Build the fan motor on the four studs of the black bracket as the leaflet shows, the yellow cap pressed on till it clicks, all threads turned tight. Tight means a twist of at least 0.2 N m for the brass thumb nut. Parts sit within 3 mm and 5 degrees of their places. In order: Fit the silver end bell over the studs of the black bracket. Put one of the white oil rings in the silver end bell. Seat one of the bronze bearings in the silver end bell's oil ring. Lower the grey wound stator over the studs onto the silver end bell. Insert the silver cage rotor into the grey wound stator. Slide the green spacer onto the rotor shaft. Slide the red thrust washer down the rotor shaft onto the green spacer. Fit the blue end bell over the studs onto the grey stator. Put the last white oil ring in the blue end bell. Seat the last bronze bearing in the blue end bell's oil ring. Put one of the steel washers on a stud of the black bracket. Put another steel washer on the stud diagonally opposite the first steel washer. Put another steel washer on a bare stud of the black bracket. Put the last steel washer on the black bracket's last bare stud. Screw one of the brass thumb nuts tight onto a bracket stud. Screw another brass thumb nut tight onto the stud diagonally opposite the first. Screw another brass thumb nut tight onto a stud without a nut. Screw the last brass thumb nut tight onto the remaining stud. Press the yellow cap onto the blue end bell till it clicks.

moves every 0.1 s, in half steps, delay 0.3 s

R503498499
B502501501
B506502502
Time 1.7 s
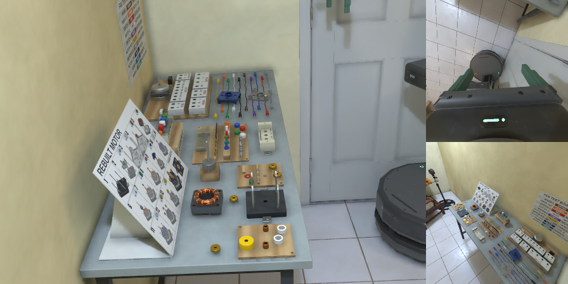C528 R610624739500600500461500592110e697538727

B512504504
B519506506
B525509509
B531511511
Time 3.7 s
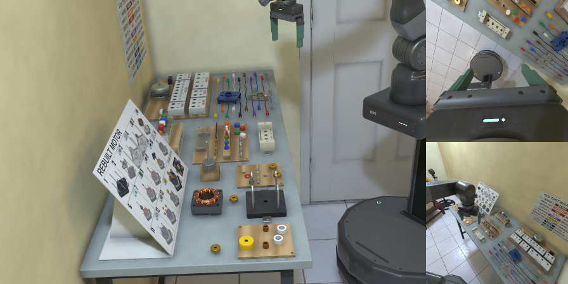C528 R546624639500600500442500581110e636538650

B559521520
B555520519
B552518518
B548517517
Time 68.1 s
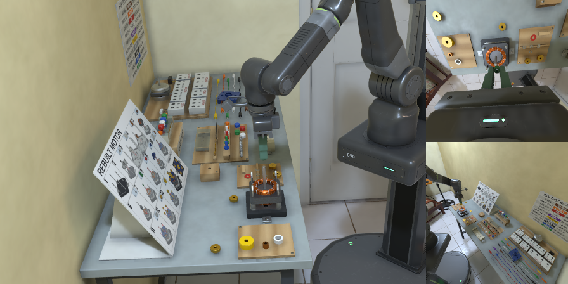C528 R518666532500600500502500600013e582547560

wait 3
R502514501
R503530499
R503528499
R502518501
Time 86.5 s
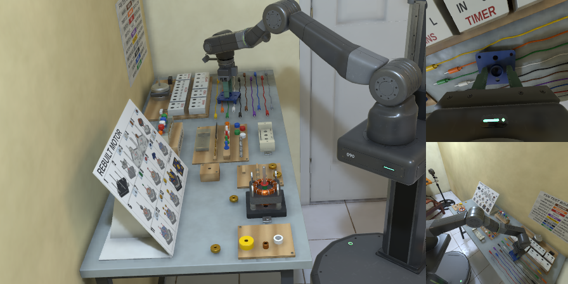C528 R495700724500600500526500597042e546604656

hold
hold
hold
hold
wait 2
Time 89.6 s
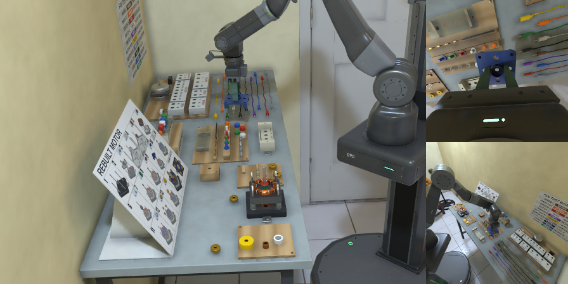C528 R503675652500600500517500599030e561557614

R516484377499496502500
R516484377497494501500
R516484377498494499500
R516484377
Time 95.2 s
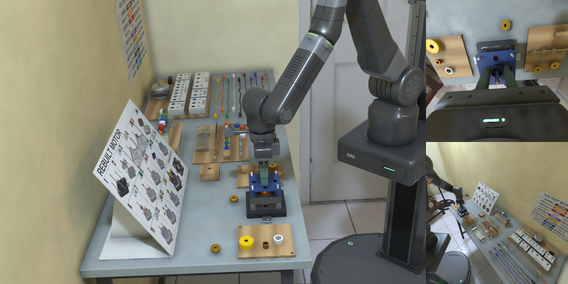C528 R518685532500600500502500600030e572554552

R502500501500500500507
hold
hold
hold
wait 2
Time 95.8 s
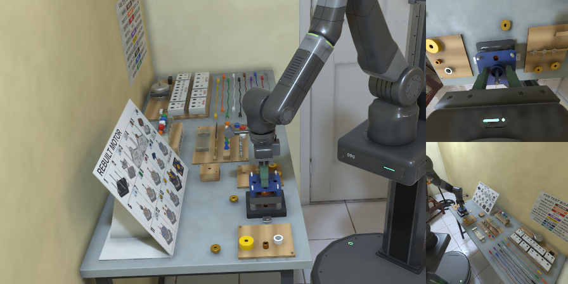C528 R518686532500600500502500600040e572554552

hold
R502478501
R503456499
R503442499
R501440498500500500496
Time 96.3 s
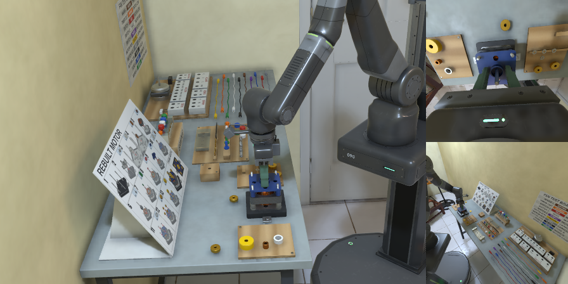C528 R518686532500600500502500600037e572554552

R503450483
R506464462
R510488436
R512512419
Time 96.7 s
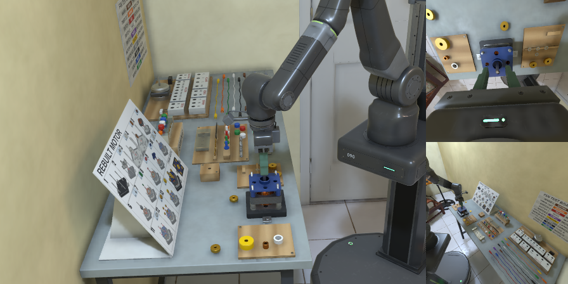C528 R518674532500600500502500600037e578550556

R512538417
R510556423
R509566429
R510566432
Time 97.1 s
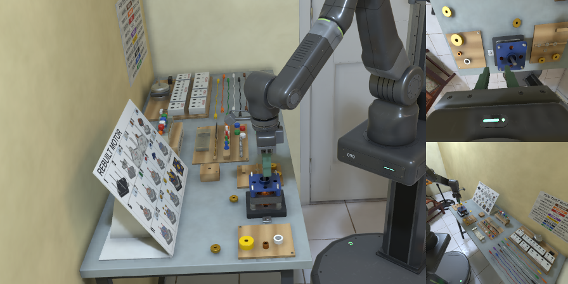C528 R519671519500600500502500600033e580551551

R511562434
R510556439
R507542456
R505526473
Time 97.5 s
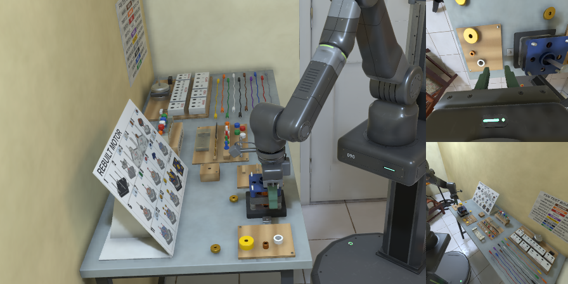C528 R521685502500600501502499600033e575560537

R504512486
R501504494
hold
hold
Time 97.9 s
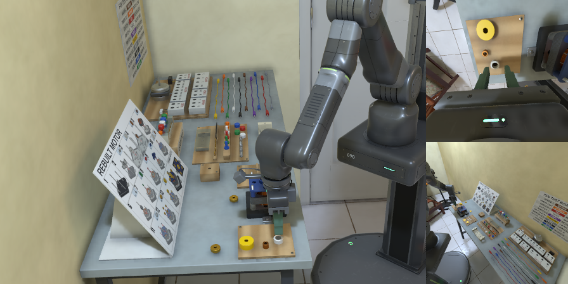C528 R523695491500600501502499600033e573568528

hold
R501514503
R499526502
R499526502
R501518503
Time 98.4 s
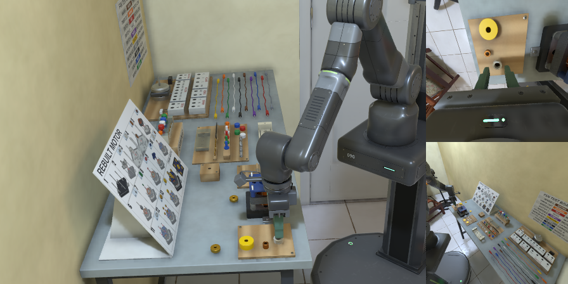C528 R523696490500600500502500600033e573568527

R502510504
hold
hold
R500498500500500500483
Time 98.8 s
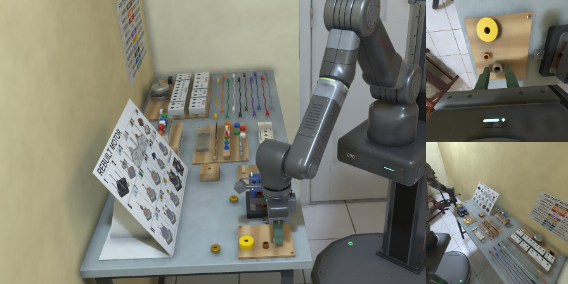C528 R523702490500600500502500600033e571572525

hold
hold
hold
hold
hold
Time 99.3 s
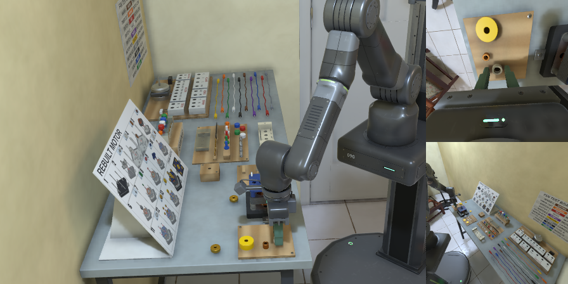C528 R523702490500600500502500600033e571572525

R501498503500500500492
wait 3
R502478501
R501456505
R500444521
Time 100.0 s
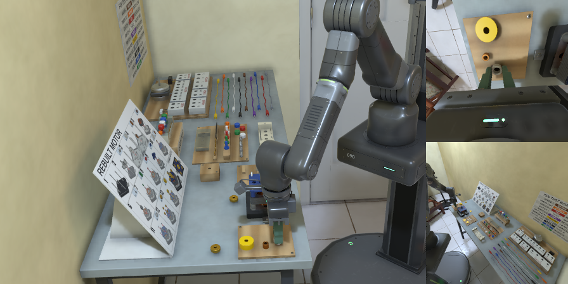C528 R522702491500600500502500600023e571572525

R496440539
R493436556
R495432569
R494432573
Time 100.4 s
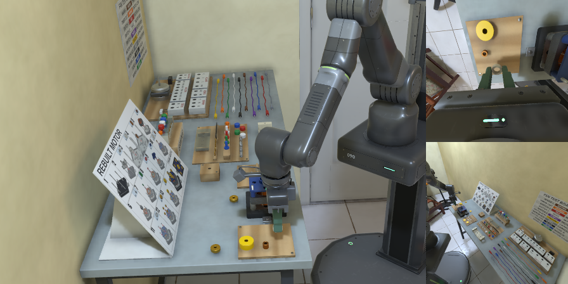C528 R522692493500600500502500600023e573567529

R493432572
R492434574
R494440578
R492460581
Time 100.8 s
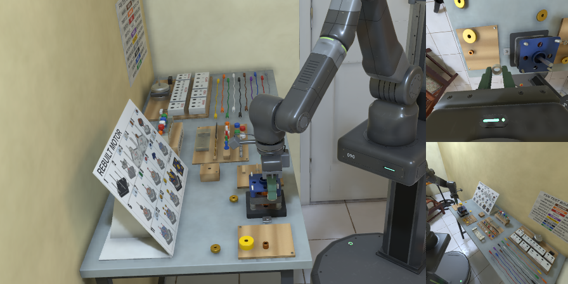C528 R521678508500600500502500600023e577556542

R493482579
R494502557
R499512530
R500512512
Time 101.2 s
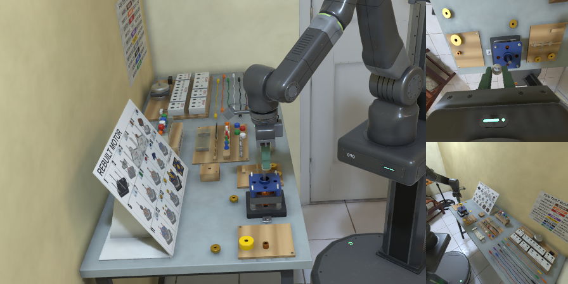C528 R519667526500600500502500600023e582548555

R501506505
R501502503
hold
hold
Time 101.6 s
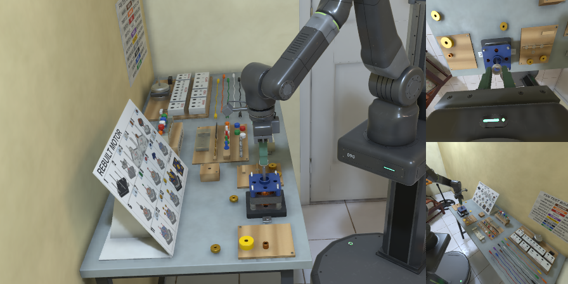C528 R518669532500600500502500600023e581548558

hold
R503520502
R503540502
R502548501
R502544501
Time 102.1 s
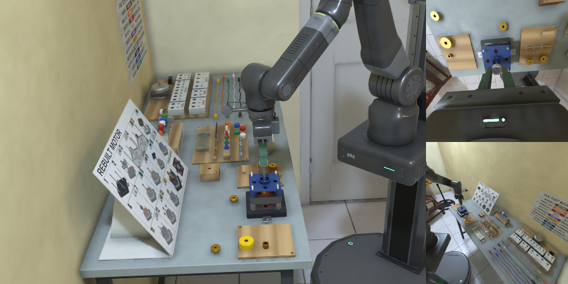C528 R518669532500600500502500600023e581548558

R502532501
R502520501
R502516501
R502514501
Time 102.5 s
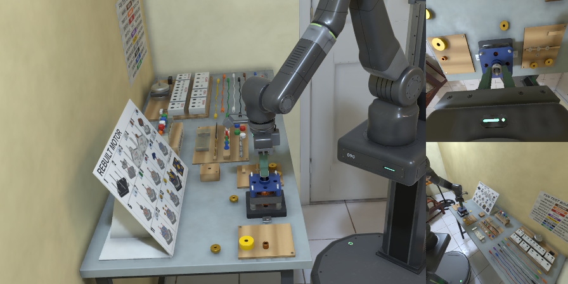C528 R518679532500600500502500600023e575551554

R502510501
hold
hold
R502498501
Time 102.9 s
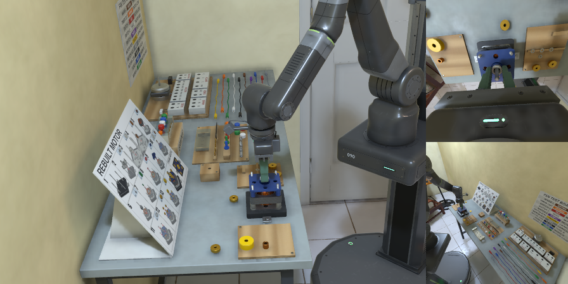C528 R518683532500600500502500600023e573553553

hold
hold
hold
R502498501500500500510
R502498501500500500504
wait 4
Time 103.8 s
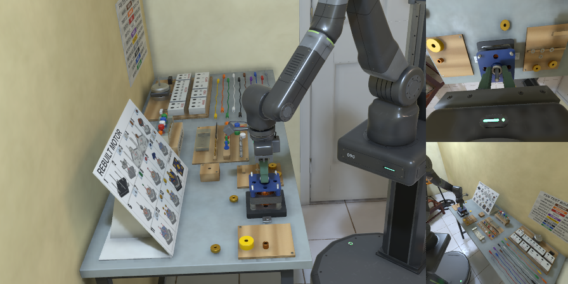C528 R518683532500600500502500600023e573553553

hold
hold
R502480501
R502460501
R502448501
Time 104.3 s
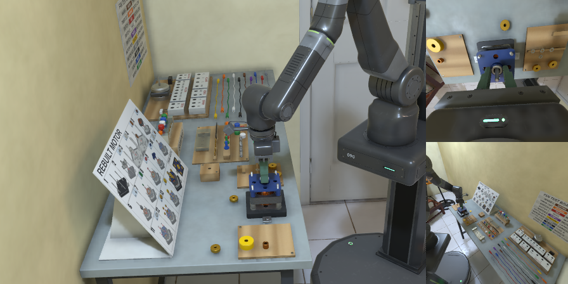C528 R518683532500600500502500600027e573553553

R501446494500500500496
R500458468
R498480441
R496508424
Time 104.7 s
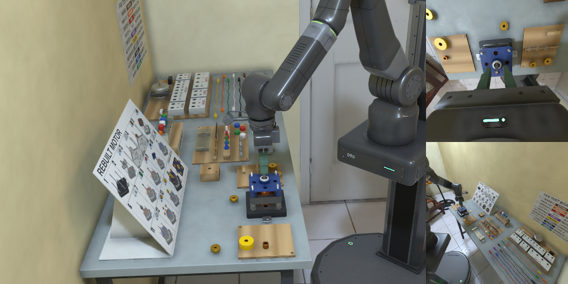C528 R518675532500600500502500600027e577550556

R496532416
R495548418
R495554421
R496556424
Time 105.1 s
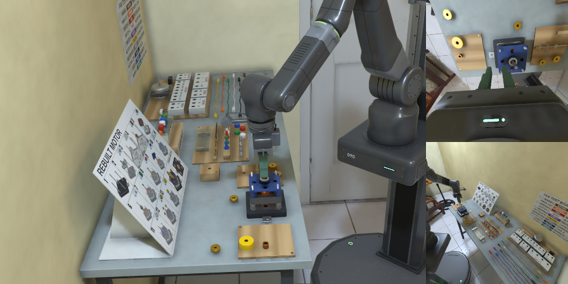C528 R517673518500600501502499600023e578551552

R495556425
R496554428
R497550433
R498538452
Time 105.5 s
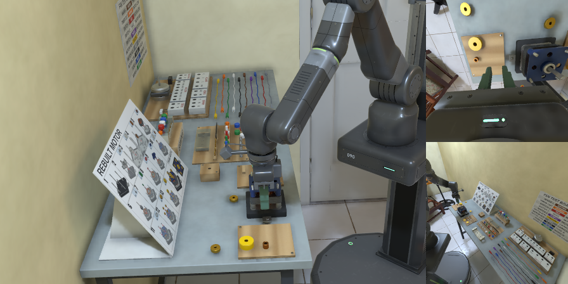C528 R515685500500600501502499600023e573561538

R499524469
R499510486
R500502496
hold
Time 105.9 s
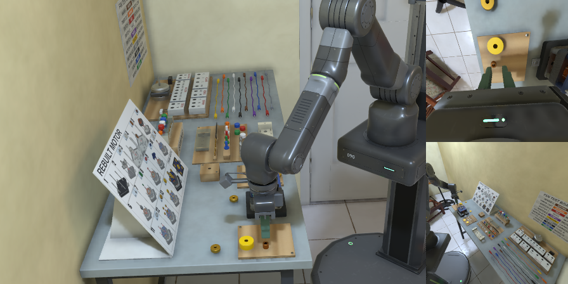C528 R514695487500600501502499600023e569572527

hold
R502512501
R500524500
R500526500
R500518500
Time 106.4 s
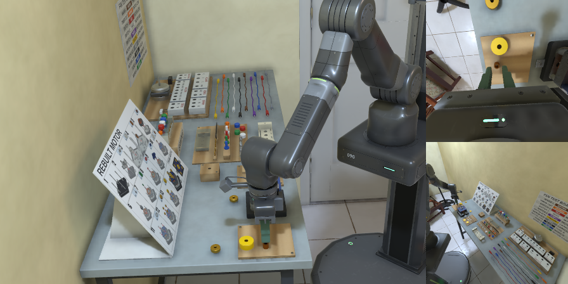C528 R514696486500600500502500600023e569573525

R502508501
hold
hold
R501498503499500502485
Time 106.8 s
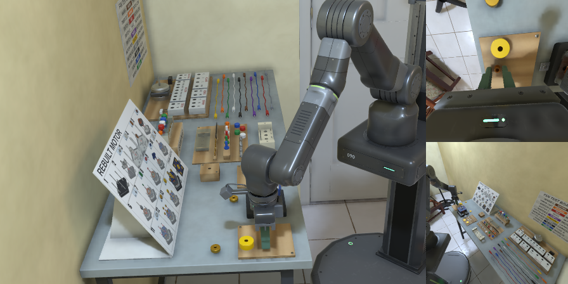C528 R514701485500600500502500600023e567576523

hold
R502498501
hold
hold
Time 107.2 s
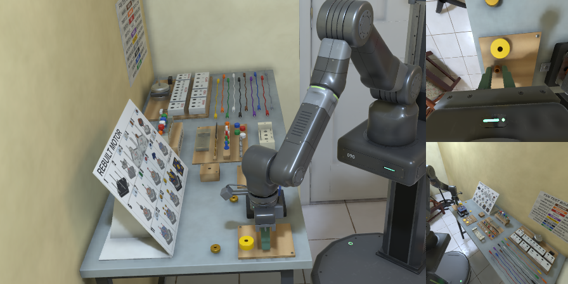C528 R514702485500600500502500600022e567576523

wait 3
R501478503
R500456507
R503442523
R506440541
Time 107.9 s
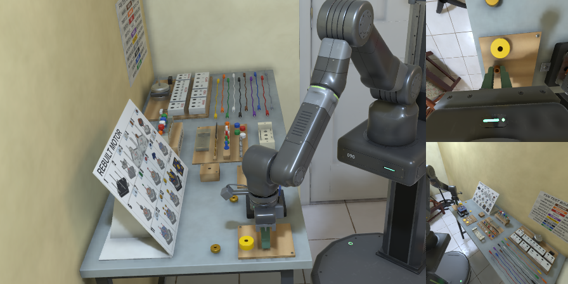C528 R514702485499600500502500600014e567576523

R506438561
R507438576
R508438581501500498500
R507440583
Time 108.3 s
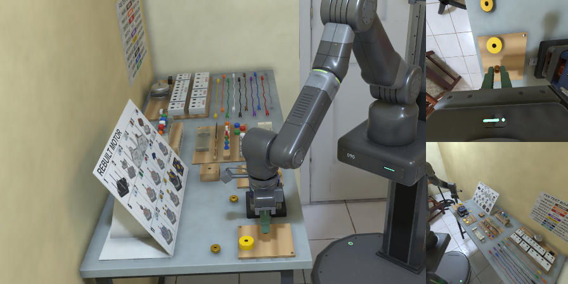C528 R515690490499600500502500600014e571568530

R507440583
R507442583
R508454586
R508468581
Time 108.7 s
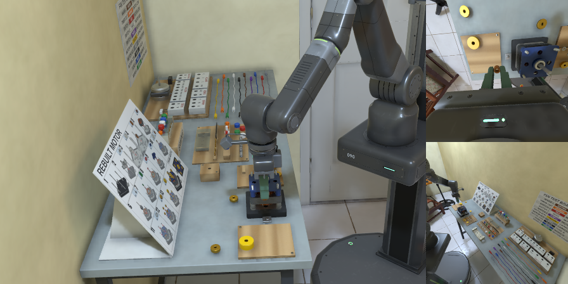C528 R516677507500600500502500600014e575556543

R506482561
R505490540
R503496523
R501498510
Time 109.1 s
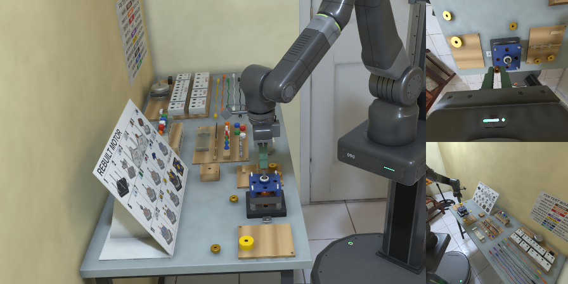C528 R518667526500600500502500600014e581548556

R501500505
hold
hold
hold
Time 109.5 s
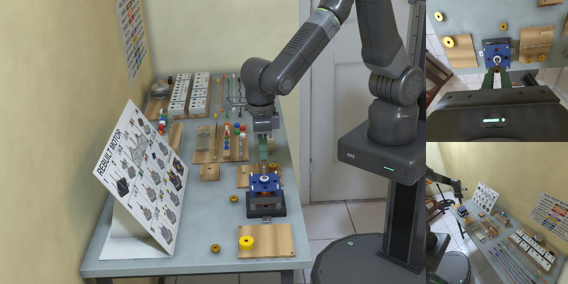C528 R518666532500600500502500600014e582547560

R503514499
R503530499
R503528499
R500518500
R502508501
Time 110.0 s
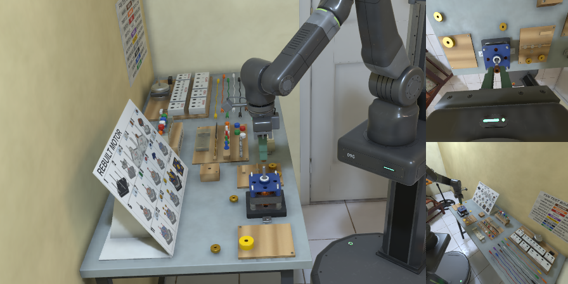C528 R518667532500600500502500600014e582547559

hold
hold
R502518501
R501538503
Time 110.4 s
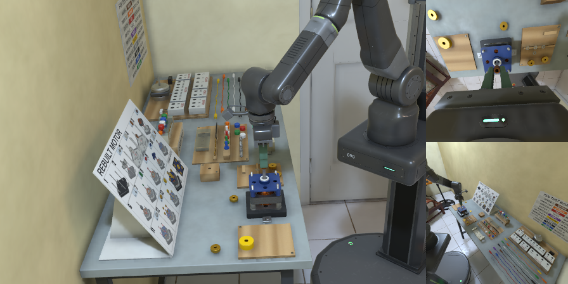C528 R518672532500600500502500600014e579549557

R501538503
R502528501
R503520502
R503518502
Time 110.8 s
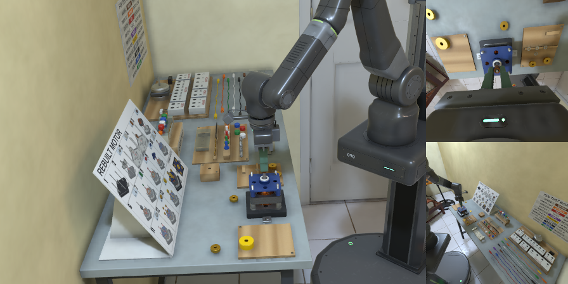C528 R518676532500600500502500600014e577550556

R502516501
R502516501
R502510501
hold
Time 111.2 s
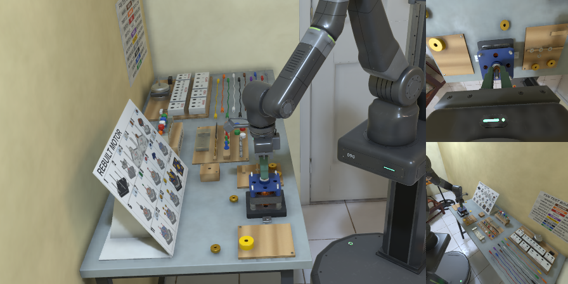C528 R518682532500600500502500600014e574552554

hold
R500500500
hold
hold
R502500501
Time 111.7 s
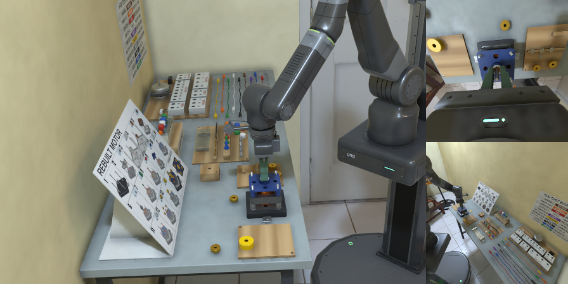C528 R518683532500600500502500600014e573553553

R502498501
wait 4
R502498501500500500510
R502498501500500500503
hold
hold
hold
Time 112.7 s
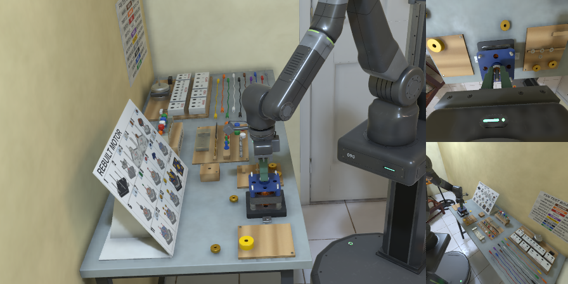C528 R518683532500600500502500600014e573553553

hold
hold
hold
hold
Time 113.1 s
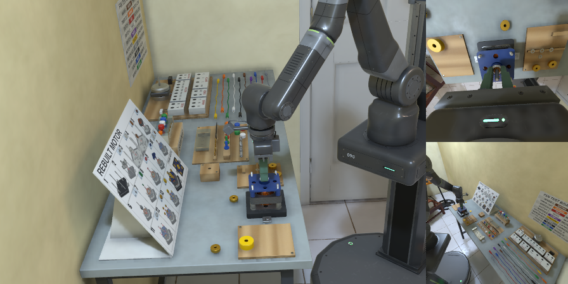C528 R518683532500600500502500600017e573553553

R502482501
R503464502
R502450504
R502446508500496500503
R499462530500476500500
R496486554500456500500
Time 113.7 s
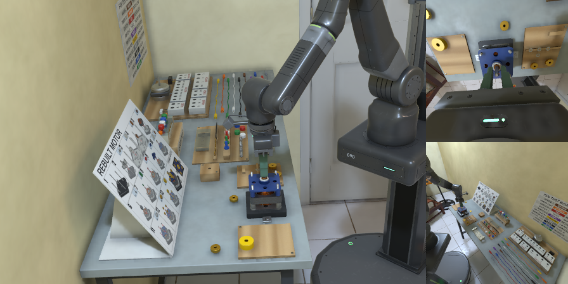C528 R518678532500600500502500600017e576551555

R494516566500448500500
R495542569500446500500
R495564564500448500500
R494574557502454501500
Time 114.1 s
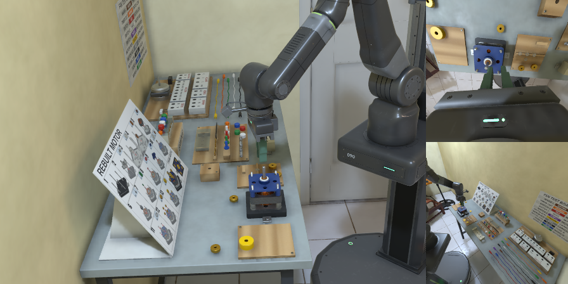C528 R517672540500600500479500598020e579548561

R496576551502460501500
R497572545500466500500
R500554532499474502500
R501534522501484503500
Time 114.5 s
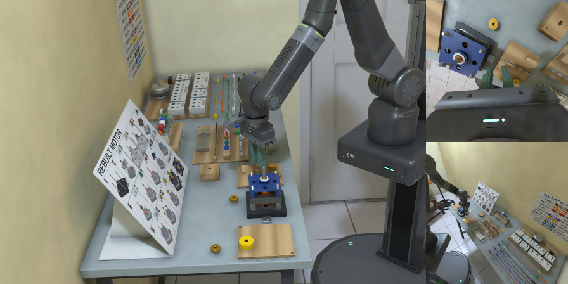C528 R515686554500600500445500583020e570552562

R503516511502492501500
R502506504500496500500
hold
hold
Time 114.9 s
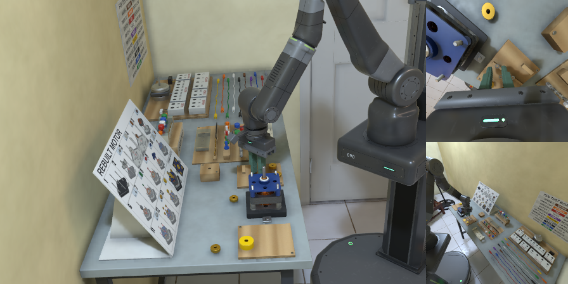C528 R515697560500600500431500573020e561558562

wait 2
R501510498
R501522498
R501524498
R503516499
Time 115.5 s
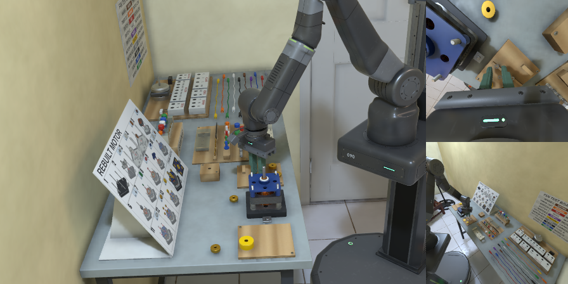C528 R515698560500600500430500572020e560558562

R502506501
R502502501
R502502501500500500488
hold
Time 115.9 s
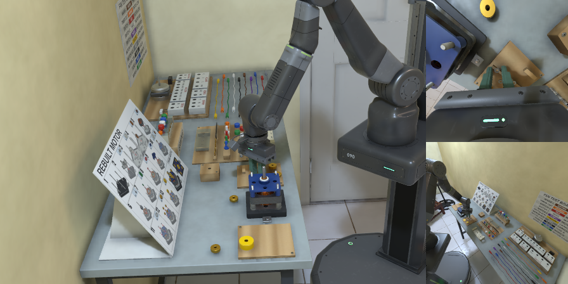C528 R515702560500600500431500572020e557561561

hold
hold
hold
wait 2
R502502501500500500496
